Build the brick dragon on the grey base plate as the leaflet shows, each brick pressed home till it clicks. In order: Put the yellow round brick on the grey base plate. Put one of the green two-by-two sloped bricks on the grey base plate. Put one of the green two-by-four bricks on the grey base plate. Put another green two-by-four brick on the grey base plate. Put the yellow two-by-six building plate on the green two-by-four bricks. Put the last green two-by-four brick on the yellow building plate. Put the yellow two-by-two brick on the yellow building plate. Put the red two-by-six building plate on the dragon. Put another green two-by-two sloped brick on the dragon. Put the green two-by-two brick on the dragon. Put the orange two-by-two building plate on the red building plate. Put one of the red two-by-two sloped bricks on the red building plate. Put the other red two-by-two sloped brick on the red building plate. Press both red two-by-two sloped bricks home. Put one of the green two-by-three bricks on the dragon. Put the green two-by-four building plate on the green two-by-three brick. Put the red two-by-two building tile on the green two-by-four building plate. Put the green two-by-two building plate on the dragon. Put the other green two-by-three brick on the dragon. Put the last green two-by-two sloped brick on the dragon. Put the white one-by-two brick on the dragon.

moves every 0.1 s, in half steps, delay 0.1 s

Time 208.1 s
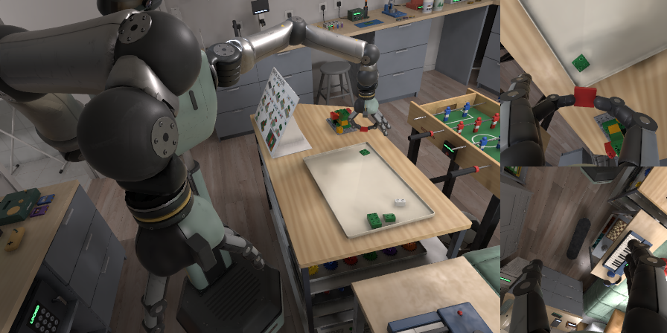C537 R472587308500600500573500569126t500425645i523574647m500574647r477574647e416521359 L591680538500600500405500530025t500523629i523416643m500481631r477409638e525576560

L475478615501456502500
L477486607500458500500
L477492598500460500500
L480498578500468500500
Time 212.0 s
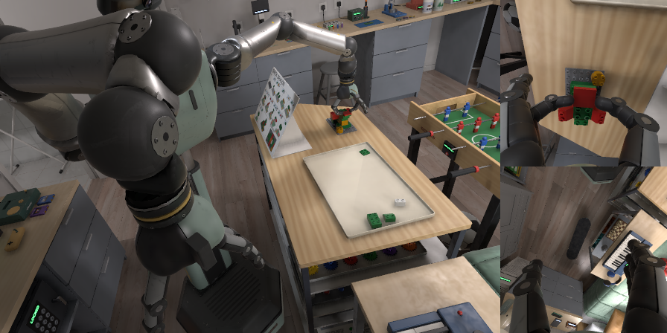C537 R472587308500600500573500569126t500425645i523574647m500574647r477574647e416521359 L584683573501600501401502483029t500526629i523418643m500479630r477409638e517574567

L500460487500510500500t500503500i500484490
L502468461500526500500i500487491r500494495e497500504
L506486438499544498500i500492493
L509498427499554498500i500495496
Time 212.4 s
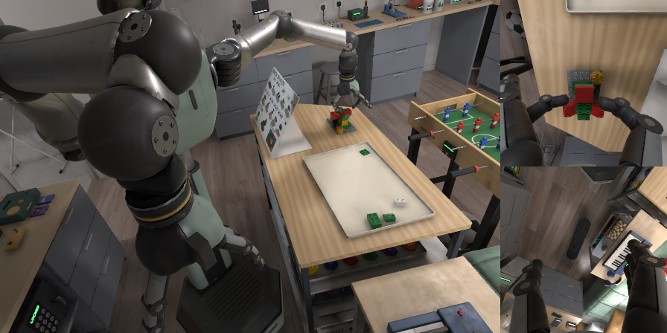C537 R472587308500600500573500569126t500425645i523574647m500574647r477574647e416521359 L584677569501600501400502493040t500530628i523403634m500472630r477404635e516573567

L509506427499554498500i500497497r500496497
L509512427499554498500
L508518433499554498500r500496496
L508524433498552496500i500498498r500497497
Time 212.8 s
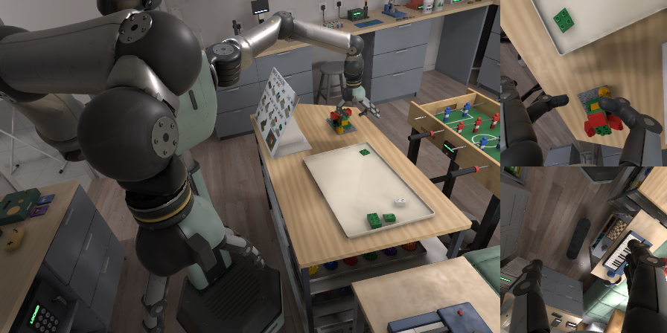C537 R472587308500600500573500569126t500425645i523574647m500574647r477574647e416521359 L587679551503600500408503539041t500530629i523400632m500472630r477400632e520574564

L507528435498552496500i500498498
L507532435497554499500
L509532439497554499500
L509532439497552499500i500498498
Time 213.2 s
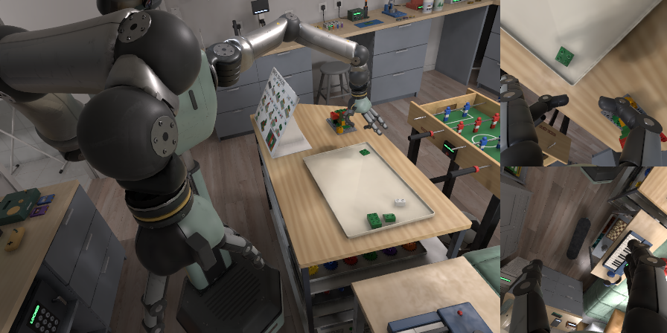C537 R472587308500600500573500569126t500425645i523574647m500574647r477574647e416521359 L589685538503600497427504569041t500530629i523402633m500472630r477398629e525576560

L507534440499550498500
L505540450499542498500
L503540467497532499500i500497497
L500526482497518499500
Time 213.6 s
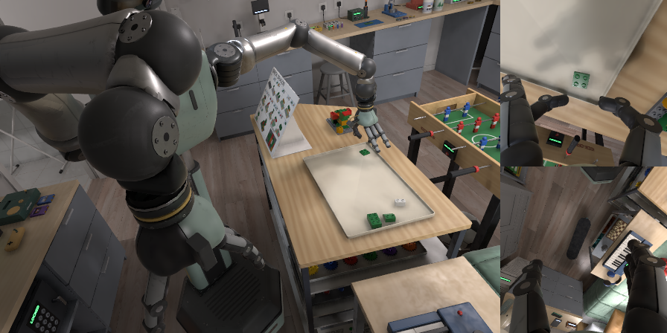C537 R472587308500600500573500569126t500425645i523574647m500574647r477574647e416521359 L592694525502600495457505590041t500530629i523404635m500472630r477398629e532581553

L497506495499506498500
hold
L496496502i500495496
hold
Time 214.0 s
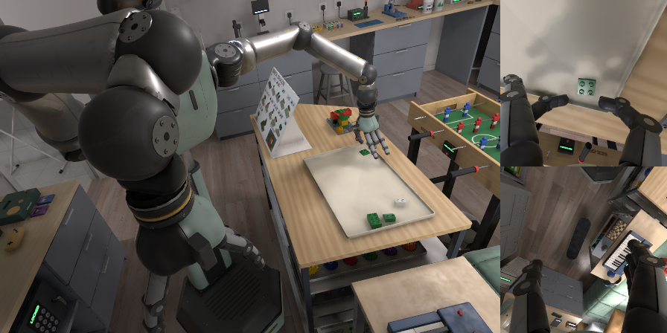C537 R472587308500600500573500569126t500425645i523574647m500574647r477574647e416521359 L592698523502600494465506594041t500530629i523405636m500472630r477398629e533582552

hold
L497512499t500496500i500495495m500503500
L496526500t500495500m500504500
L496528500m500505500
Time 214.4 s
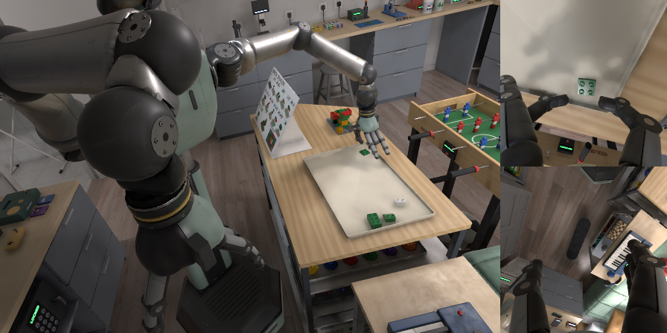C537 R472587308500600500573500569126t500425645i523574647m500574647r477574647e416521359 L592700523502600494465506594039t500529629i523400632m500473630r477398629e534583550

L498524501t500496500m500504500
L498516501m500504500
L497508499t500498500
Lt500499499i500496497m500504499r500501501
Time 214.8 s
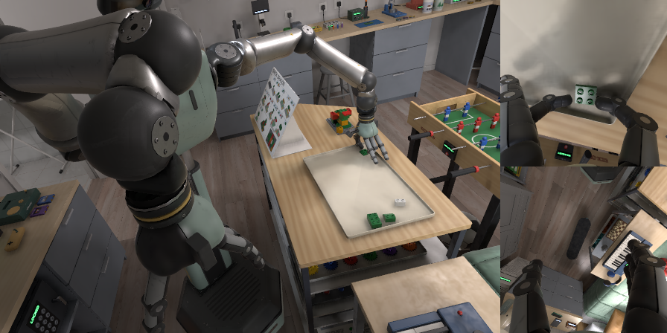C537 R472587308500600500573500569126t500425645i523574647m500574647r477574647e416521359 L592705523502600494465506594030t500525629i523402633m500478630r477398629e535585549

Lt500501500i500495496m500500501r500499500
Lt500501500i500496496m500501500
Lt500496499i500500499m500506498r500504503
Lt500498500i500499499m500501500r500501501
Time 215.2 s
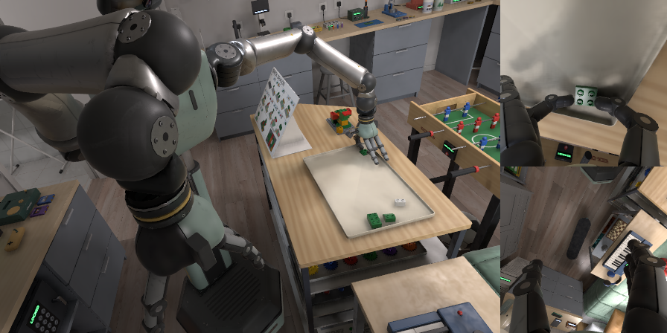C537 R472587308500600500573500569126t500425645i523574647m500574647r477574647e416521359 L592705523502600494465506594028t500525629i523399630m500479630r477397628e535585549

Lt500495501m500504501r500499499
Lt500496501m500503502
Lm500504501
Lt500496500m500505500
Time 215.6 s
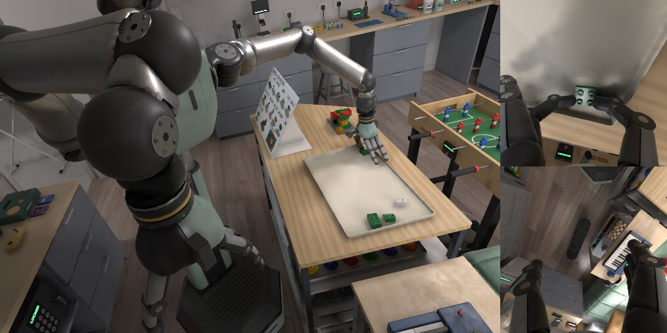C537 R472587308500600500573500569126t500425645i523574647m500574647r477574647e416521359 L592705523502600494465506594020t500521629i523400632m500483631r477400631e535585549

Lt500500499m500501499
Lt500498498i500499499m500505497r500499499
Lt500497497i500502502m500508495r500502502
Lt500495498i500506504r500506505
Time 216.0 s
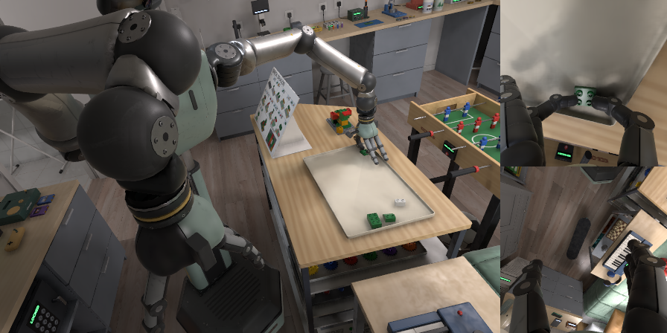C537 R472587308500600500573500569126t500425645i523574647m500574647r477574647e416521359 L592705523502600494465506594017t500520629i523400632m500485631r477400631e535585549

Lt500497499i500506505m500505498r500507505
hold
Li500506504
L496500502t500496498i500503502m500506497r500507505
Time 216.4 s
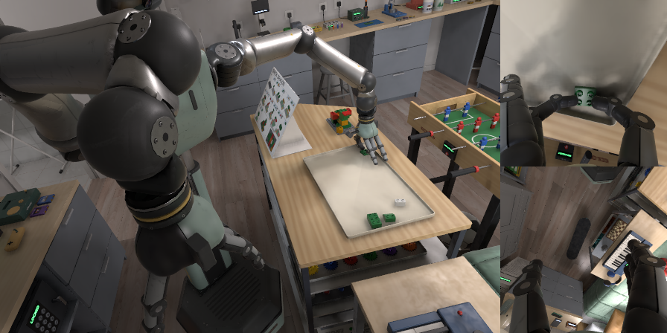C537 R472587308500600500573500569126t500425645i523574647m500574647r477574647e416521359 L592705523502600494465507594017t500520629i523406636m500485631r477404634e535585549

Li500503502
Li500505503m500507497
L496498502t500495498
L496494502i500505503m500508496
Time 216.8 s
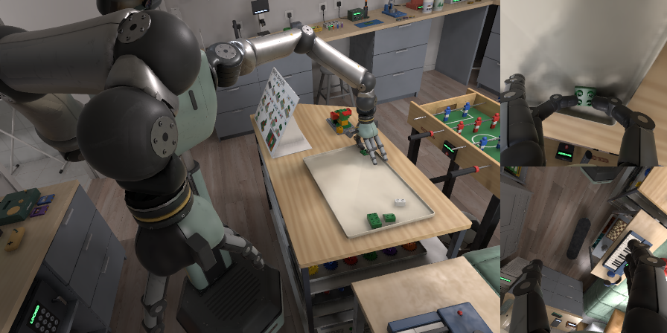C537 R472587308500600500573500569126t500425645i523574647m500574647r477574647e416521359 L592705523503600493465507594017t500520629i523412640m500485631r477405635e535585549

L496488502t500494497i500504502m500509496
L498480501t500495498i500504502m500507497r500507504
L497464499t500496498m500506497r500507504
L496450505t500497498m500504498r500505503
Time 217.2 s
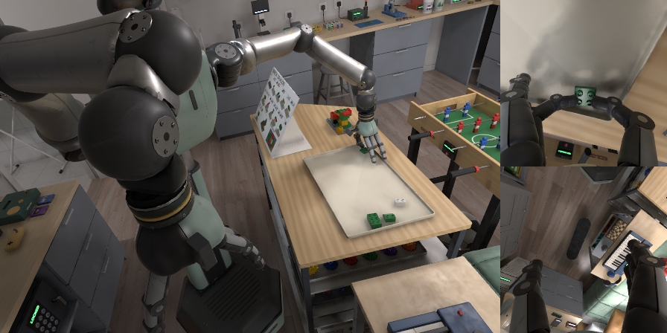C537 R472587308500600500573500569126t500425645i523574647m500574647r477574647e416521359 L592702523502600494465506594017t500520629i523416643m500485631r477411639e534584550

L491440534500502500500i500499499r500504502
L489436565500506500500i500497498r500501500
L483438588500510500500i500496498r500499499
L481440605500510500500e458478540
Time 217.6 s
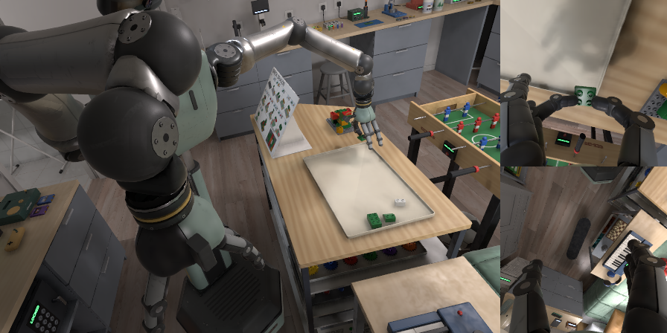C537 R472587308500600500573500569126t500425645i523574647m500574647r477574647e416521359 L590689533502600494468506595017t500520629i523416642m500485631r477415642e529578556

L479444610500510500500m500505498
L481450610500512500500t500496498i500502501m500506497r500501501
L479460615500512500500m500507497r500504502
L481472610500510500500i500504502m500508496r500506503
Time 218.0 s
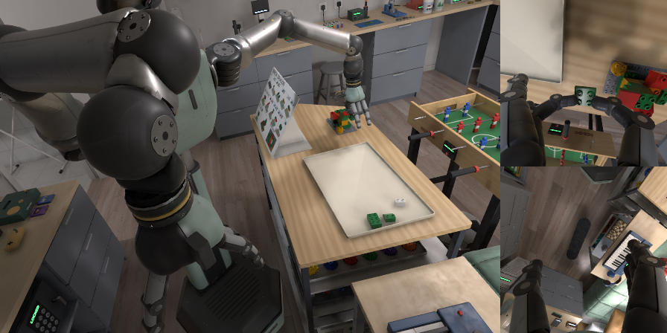C537 R472587308500600500573500569126t500425645i523574647m500574647r477574647e416521359 L586677561502600494478506597017t500520629i523415642m500485631r477415641e517571566

L482486600500508500500t500495498i500504502r500506503
L485496587500506500500t500494497i500505502m500509495
L489512556500504500500t500495497m500508496r500503502
L493522529t500497499i500503501m500505498r500501501
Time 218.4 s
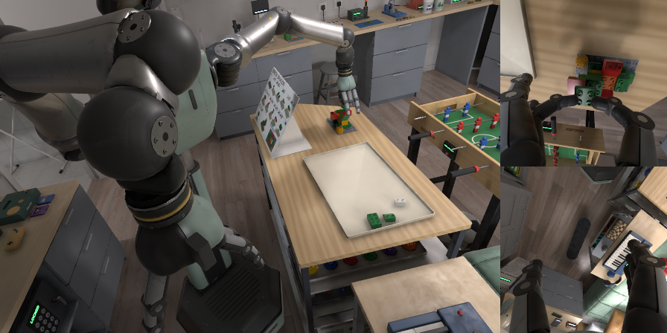C537 R472587308500600500573500569126t500425645i523574647m500574647r477574647e416521359 L583676578501600493482507598017t500520629i523419644m500485631r477420644e516570567

L497516511502502499500i500498499m500504498r500497499
Li500495498r500494497
Li500493497r500494496
Li500494497r500495497
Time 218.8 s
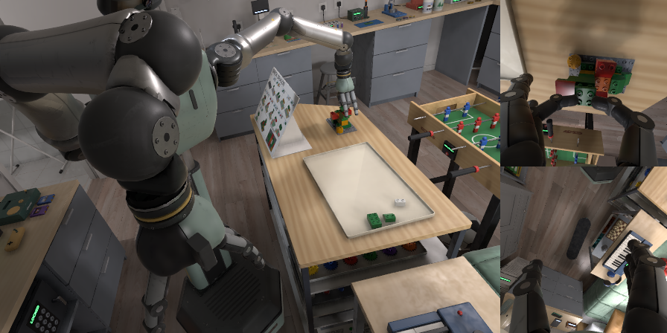C537 R472587308500600500573500569126t500425645i523574647m500574647r477574647e416521359 L583679580501600494483506598017t500520629i523417643m500485631r477417643e517571567

hold
L496500500503500501500
L496504500505500502500r500498499
L496504497
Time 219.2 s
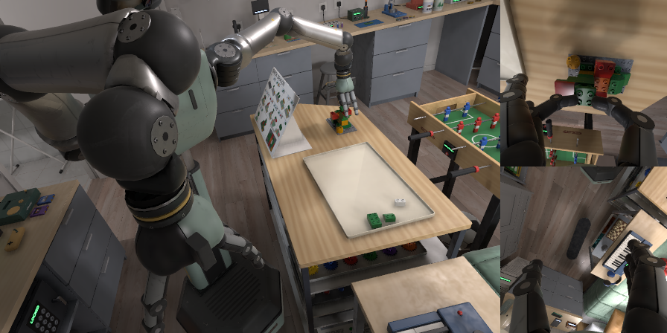C537 R472587308500600500573500569126t500425645i523574647m500574647r477574647e416521359 L582679580500600496483504599017t500520629i523413640m500485631r477413640e517571566

L498504496
L497506499
L497506499
L497502499
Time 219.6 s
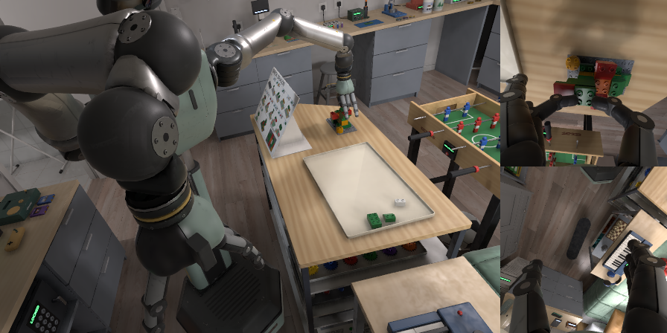C537 R472587308500600500573500569126t500425645i523574647m500574647r477574647e416521359 L582681580500600497483503599017t500520629i523413640m500485631r477412640e518571566

Lt500497498
Li500501500m500505498r500501501
Lt500496498i500503502m500506498r500504502
L497500499t500495498i500505503m500507497r500506503
L497506499t500495497i500506503m500508496
L497510499t500494497m500509496r500505503
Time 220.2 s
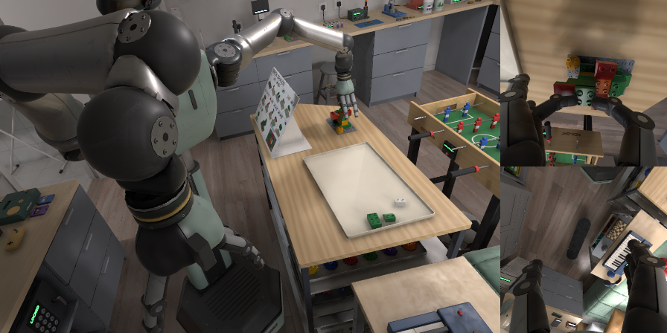C537 R472587308500600500573500569126t500425645i523574647m500574647r477574647e416521359 L582681580500600497483503599017t500520629i523417643m500485631r477417642e518571566

L497514499i500504502r500505502
L497516499501502502500i500503501r500504502
hold
L497510499500500500500
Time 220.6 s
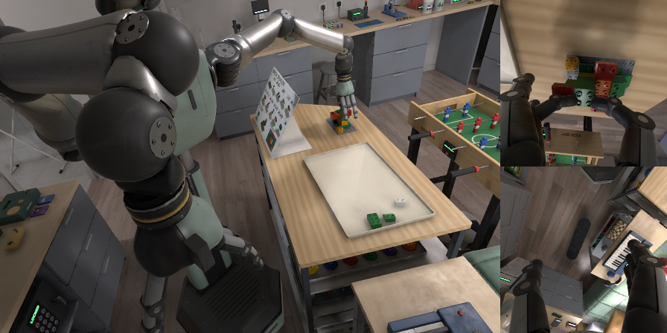C537 R472587308500600500573500569126t500425645i523574647m500574647r477574647e416521359 L582682580500600497484503599018t500519628i523422645m500484630r477422645e519572565

L497504499
L497498499
L497498499
hold
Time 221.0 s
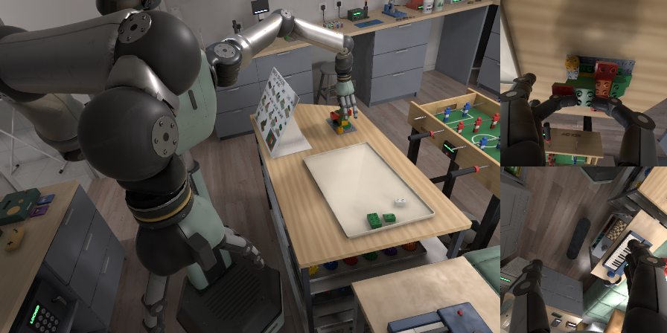C537 R472587308500600500573500569126t500425645i523574647m500574647r477574647e416521359 L582682580500600497483503599017t500519628i523422645m500485631r477422645e518572566

hold
L497498499t500496499m500507497
L497496499t500499500m500502499
Lt500500499m500499500
Lt500501500
Lm500498500
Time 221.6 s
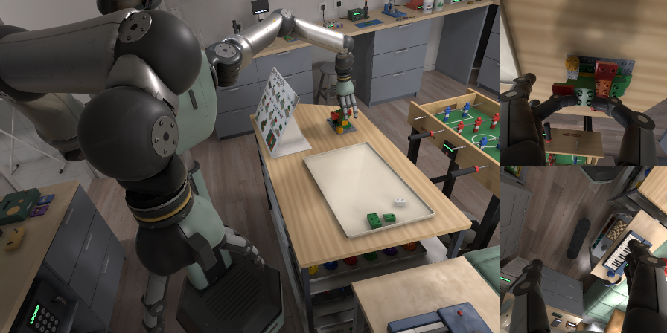C537 R472587308500600500573500569126t500425645i523574647m500574647r477574647e416521359 L582682580500600497484503599019t500520628i523422645m500484631r477422645e518571566

Lt500502500i500498499m500498500r500498499
Lt500504500i500488494m500494499r500488493
Lt500503500i500486492r500484491
L497490499i500483490m500496500r500484490
L497480499i500486490r500486490
L496472500i500489492r500490493
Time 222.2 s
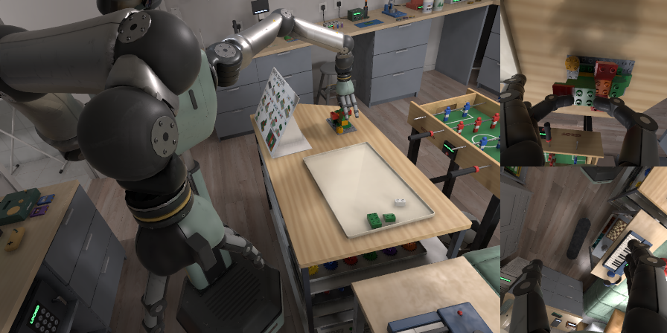C537 R472587308500600500573500569126t500425645i523574647m500574647r477574647e416521359 L582681580500600497484503599027t500523628i523407636m500479630r477406636e517571566

L496470500
L497480499t500500501i500496497r500496497
hold
L498498501
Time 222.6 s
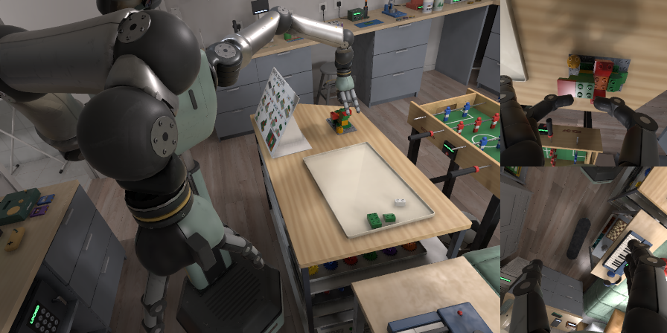C537 R472587308500600500573500569126t500425645i523574647m500574647r477574647e416521359 L582676580500600497484503599027t500523628i523398630m500478631r477398630e516569567

hold
hold
Lt500506506m500494506
Lt500521515m500478515
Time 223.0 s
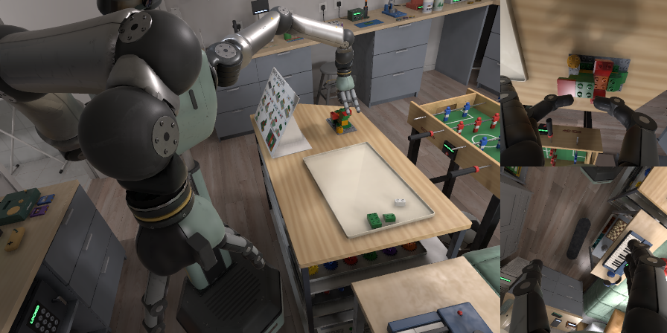C537 R472587308500600500573500569126t500425645i523574647m500574647r477574647e416521359 L582676580500600497484503599027t500523629i523397629m500478631r477397629e516569567

Lt500541517m500460516
Lt500543511m500455509
Lt500532504m500468502
Lt500517499m500483498
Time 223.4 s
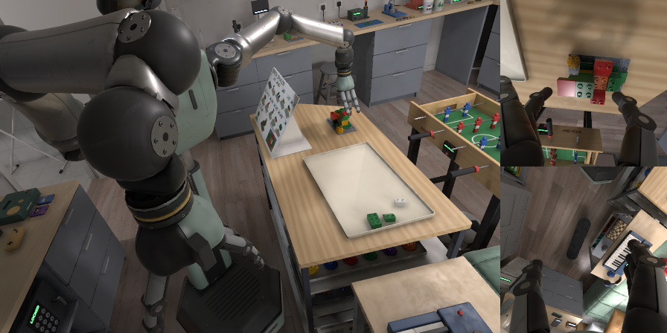C537 R472587308500600500573500569126t500425645i523574647m500574647r477574647e416521359 L582676580500600497484503599116t500566647i523397629m500432648r477397629e516569567

Lt500510498m500494499
hold
L496494497t500499499m500502500e502506499
L496480488500506500500t500494499m500506500e494504505
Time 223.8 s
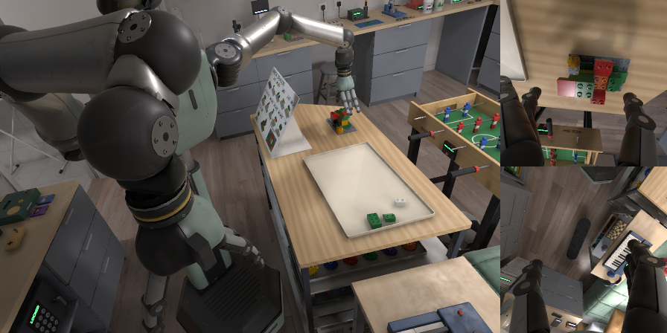C537 R472587308500600500573500569126t500425645i523574647m500574647r477574647e416521359 L582676580500600497484503599126t500574645i523397629m500426647r477397629e516570567

L494468471500512500500t500490499m500509500e493490504
L492474437500520500500t500489500m500510500e491488505
L488490405500530500500t500491500m500511500
L488500382500536500500t500493500m500511500
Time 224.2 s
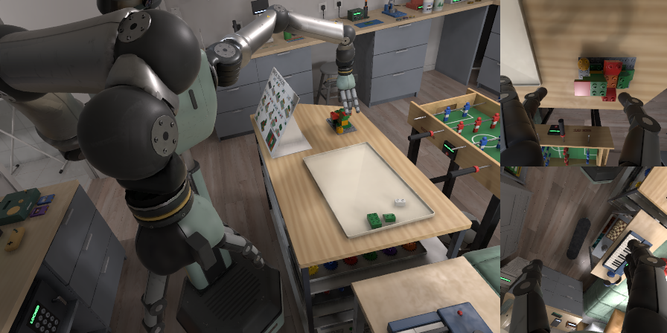C537 R472587308500600500573500569126t500425645i523574647m500574647r477574647e416521359 L581672567500600497499503600107t500562645i523397629m500438647r477397629e514568568

L488506378502538499500t500494500m500511500
L488510375502538499500t500494500m500511500
L489512379500538500500t500494500m500512500
L488514378500540500500t500493500m500512500
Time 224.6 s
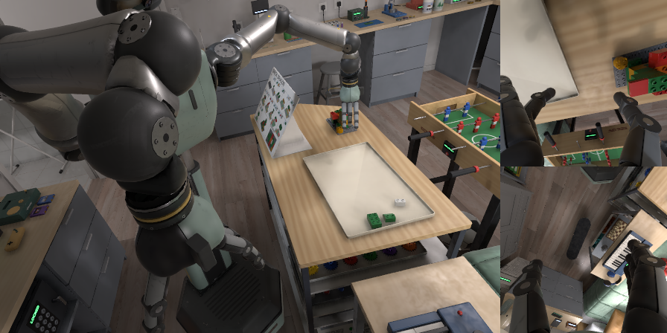C537 R472587308500600500573500569126t500425645i523574647m500574647r477574647e416521359 L580674543500600498524502597090t500557645i523397629m500450647r477397629e516568567

L487514376500538500500t500492500m500512500
L487512376500538500500t500492500m500511500
L488512378500538500500t500491500m500512500
L489514379500538500500t500491500m500511500
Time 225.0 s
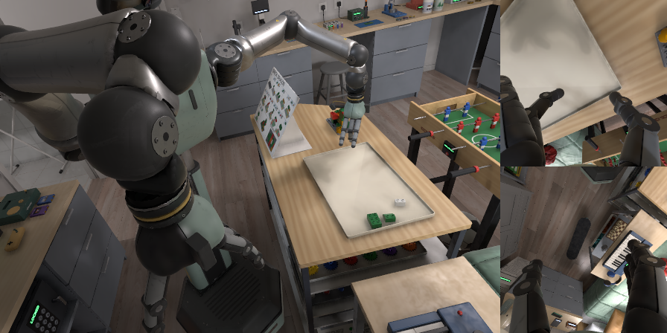C537 R472587308500600500573500569126t500425645i523574647m500574647r477574647e416521359 L577678513499600499554501584066t500548646i523397629m500465647r477397629e527575558

L488514375500538500500t500491500m500505500
L488514378500538500500t500491500m500504500
L487514376500538500500t500491500
L489512377499538498500t500490500e550538415
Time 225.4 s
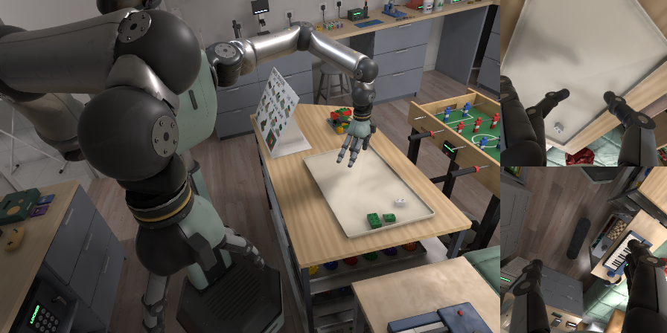C537 R472587308500600500573500569126t500425645i523574647m500574647r477574647e416521359 L576681489499600500574501568052t500540646i523397629m500471647r477397629e536582548

L488512378499538498500t500498499m500505499e546532408
L488512375499540498500t500491498i500502502m500516496r500502502
L487516376500538500500t500497500i500500499m500500499r500501500e538522392
L486514379500538500500t500497500m500499500e534504385
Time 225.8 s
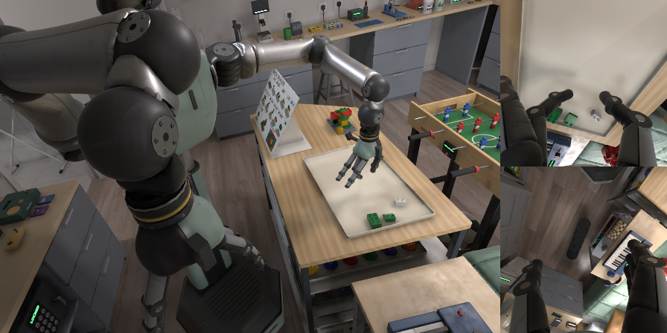C537 R472587308500600500573500569126t500425645i523574647m500574647r477574647e416521359 L573685458499600500592501540033t500531645i523398630m500481645r477398630e548591522

L489512379501538497500t500498500m500492502r500499499e526494382
L489512384501536497500i500496496r500496496e517496382
L489516393499534498500i500496496r500496496
L490534426499526498500t500499500i500496496r500496496
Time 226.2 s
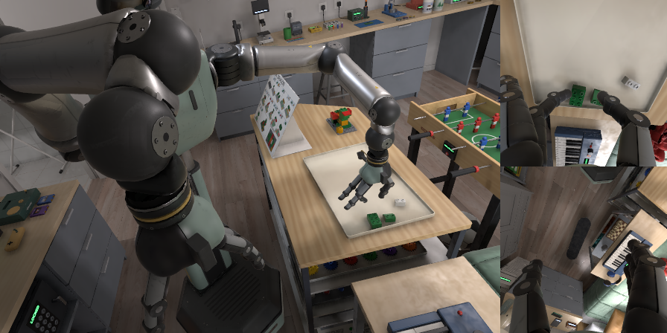C537 R472587308500600500573500569126t500425645i523574647m500574647r477574647e416521359 L572689432500600500599500513039t500530645i523401632m500473647r477400632e552590498

L493546461499516498500i500496496m500499500r500498498
L496532484497508499500i500496496
L497510499i500496496
hold
